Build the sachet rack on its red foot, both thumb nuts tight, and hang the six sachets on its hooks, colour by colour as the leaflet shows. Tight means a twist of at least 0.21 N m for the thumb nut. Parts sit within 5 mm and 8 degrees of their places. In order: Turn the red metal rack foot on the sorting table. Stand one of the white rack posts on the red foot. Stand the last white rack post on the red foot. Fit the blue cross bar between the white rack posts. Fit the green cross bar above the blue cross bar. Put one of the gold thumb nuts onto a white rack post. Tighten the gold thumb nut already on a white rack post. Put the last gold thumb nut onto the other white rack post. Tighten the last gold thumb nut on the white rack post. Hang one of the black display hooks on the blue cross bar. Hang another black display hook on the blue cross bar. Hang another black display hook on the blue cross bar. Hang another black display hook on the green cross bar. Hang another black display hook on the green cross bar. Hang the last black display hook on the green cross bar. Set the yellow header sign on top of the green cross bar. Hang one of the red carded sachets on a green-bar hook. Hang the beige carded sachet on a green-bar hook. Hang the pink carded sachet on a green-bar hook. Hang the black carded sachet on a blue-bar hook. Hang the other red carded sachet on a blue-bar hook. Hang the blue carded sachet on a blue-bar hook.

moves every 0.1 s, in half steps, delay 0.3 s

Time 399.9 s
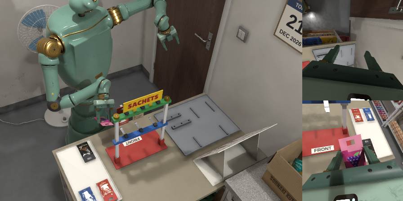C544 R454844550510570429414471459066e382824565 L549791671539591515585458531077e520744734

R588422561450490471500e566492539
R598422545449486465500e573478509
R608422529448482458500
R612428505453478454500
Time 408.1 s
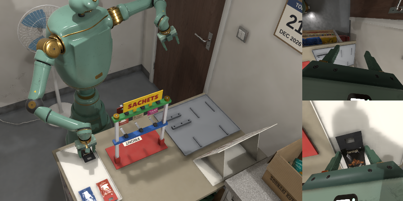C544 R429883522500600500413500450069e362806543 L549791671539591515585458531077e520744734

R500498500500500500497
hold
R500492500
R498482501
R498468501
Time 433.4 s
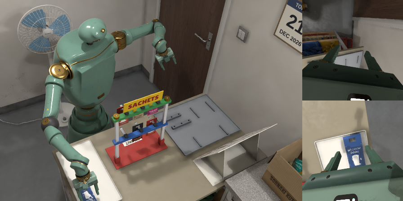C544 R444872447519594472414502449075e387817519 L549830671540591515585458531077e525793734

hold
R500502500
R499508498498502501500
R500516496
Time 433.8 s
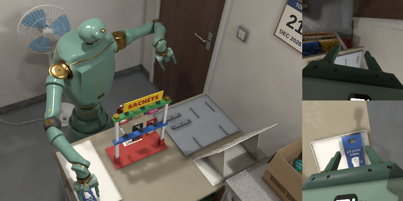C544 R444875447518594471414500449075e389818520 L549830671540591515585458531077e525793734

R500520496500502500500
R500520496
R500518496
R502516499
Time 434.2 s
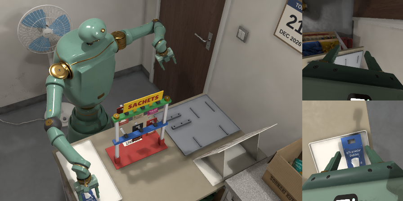C544 R444877446517594470414500449075e390819520 L549830671540591515585458531077e525793734

R500508500
hold
hold
R500498500500500500497
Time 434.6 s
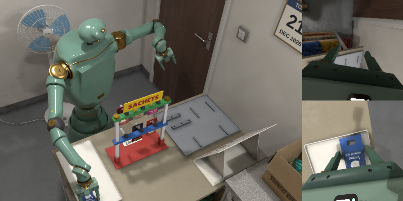C544 R445881446517594470414500450075e393820521 L549830671540591515585458531077e525793734

hold
R500500500500500500497
hold
R500498500500500500497
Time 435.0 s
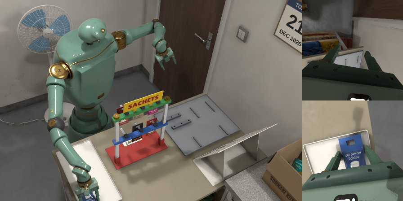C544 R445882446517594470414500450072e393820521 L549830671540591515585458531077e525793734

hold
R501498502500500500497
hold
R498498501
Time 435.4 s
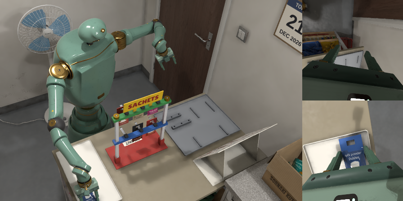C544 R445882445517594470414500450066e394820521 L549830671540591515585458531077e525793734

R498488501
R498474501
R498460501
R500452500
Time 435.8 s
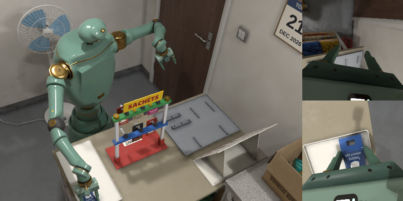C544 R445882446517594470414500450066e394820521 L549830671540591515585458531077e525793734

R500454500
R498460501
R498476501
R500490500
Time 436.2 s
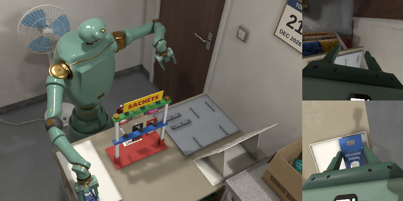C544 R445875446517594470414500450066e391818520 L549830671540591515585458531077e525793734

hold
hold
hold
hold
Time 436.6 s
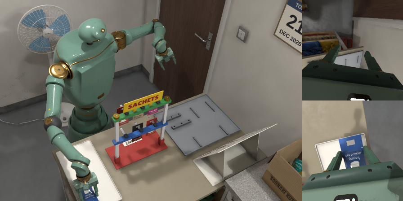C544 R445869446517594470414500450066e390816519 L549830671540591515585458531077e525793734

R498496514495500498500
R498494532491500495500
R496492555485500492500
R495490576481500489500
R495490598475500486500
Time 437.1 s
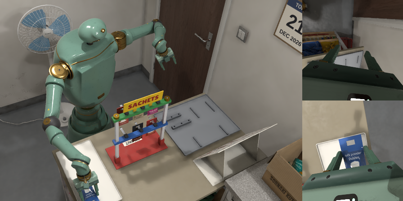C544 R445869447518593468413499450066e388816519 L549830671539591515585458531077e525793734

R495488612472500485500
R498486619472498483500
R503484619471498481500
R511482617468498480500
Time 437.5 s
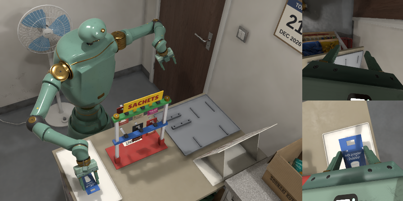C544 R444867464525585453413499451066e367817521 L549830671539591515585458531077e525793734

R515482617465500479500
R519480616464500477500e500530509
R522478614463500478500
R526474612462500476500
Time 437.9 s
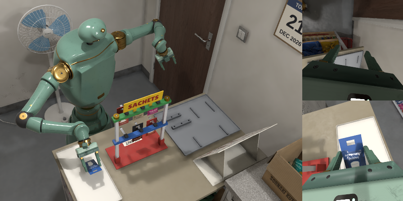C544 R444864488536568436413499450066e353815525 L549830671539591515585458531077e525793734

R528472611461500475500
R530472610458502474500
R533472608455502473500
R541470607451502473500
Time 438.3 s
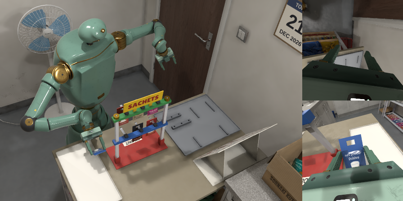C544 R449859511545542421413499450066e356826528 L549830671539591515585458531077e525793733

R549470601448502472500
R558468585447502470500e592560546
R562470563450502471500e591534531
R559478525463500478500
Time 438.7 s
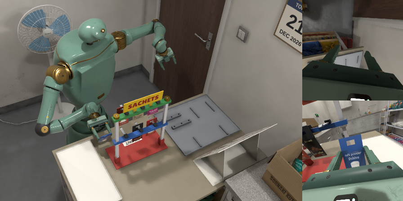C544 R457853534549506413413499451066e368848539 L549830671540591515585458531077e525793733

R549486491476498487500
R536494473
R523498471497500499500
R511500481500500500500
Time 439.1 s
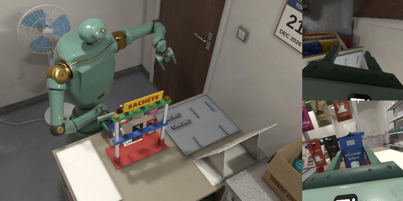C544 R469848544546471416412500452066e385856546 L549830671540591515585458531077e525793733

hold
hold
R500498500
R500496500
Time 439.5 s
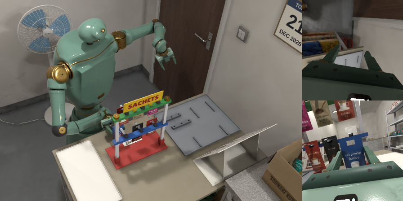C544 R474847539545467417412500452066e389855544 L549830671540591515585458531077e525793734

R502486495
R504474489
R508464485
R513462480500498500500
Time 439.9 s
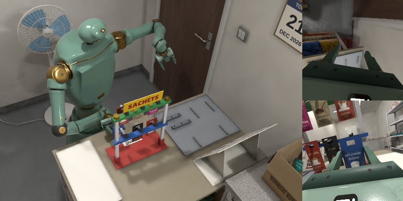C544 R474847539546468417412500452066e389854544 L549830671539591515585458531077e525793734

R514474475
R514488473
R514498473
R514498473
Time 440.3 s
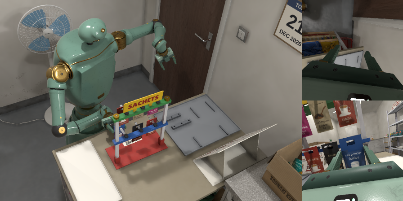C544 R476840535546468417413500451066e390852541 L549830671540591515585458531077e525793734

R514498473e509486487
R513500476e509486487
R511504481
R507508488
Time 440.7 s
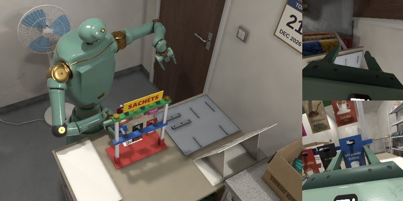C544 R479840529546468417413500451066e391849538 L549830671540591515585458531077e525793734

hold
R499502498
hold
hold
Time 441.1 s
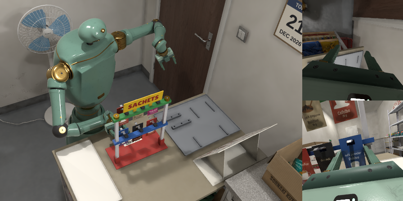C544 R481841526546468417413500451066e392847536 L549830671540591515585458531077e525793733

R500498500500500500509
hold
hold
hold
R497500504
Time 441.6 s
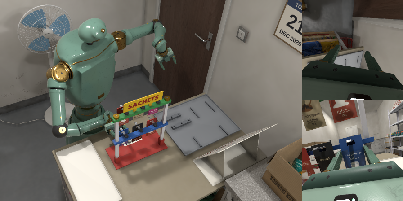C544 R481841526546468417413500451066e392847536 L549830671540591515585458531077e525793734

R493500512
R488500521
R482500531
R476498538
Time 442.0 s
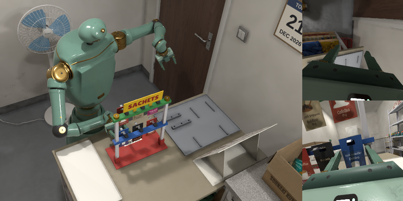C544 R481841526546468417413500451075e392847536 L549830671540591515585458531077e525793733

R460494542
R445488543
R434480533
R428474522e450494493
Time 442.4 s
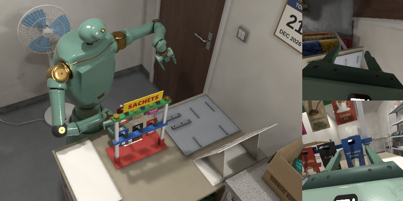C544 R478841532546468417413499451075e390850539 L549830671539591515585458531077e525793733

R427474516e449488492
R433476513e452488492
R446480509
R461486506
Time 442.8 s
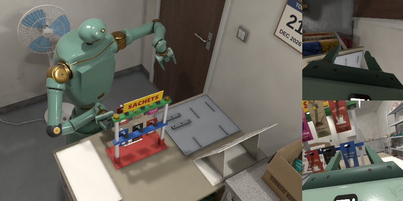C544 R465837539547468418413499451075e381850539 L549830671539591515585458531077e525793733

R479492503
hold
hold
hold
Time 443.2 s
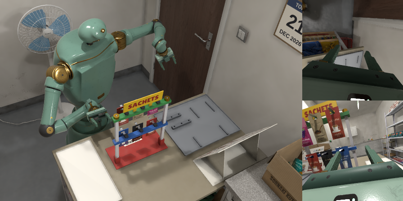C544 R453834541547468418413499451075e373848538 L549830671539591515585458531077e525793733

hold
hold
hold
hold
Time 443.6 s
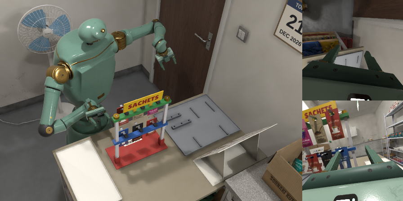C544 R452833541546468418413499451075e372848538 L549830671540591515585458531077e525793733

hold
hold
hold
hold
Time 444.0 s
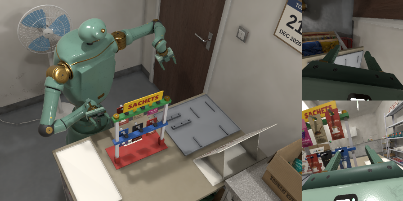C544 R452833541546468418413500451075e372848538 L549830671540591515585458531077e525793733

done
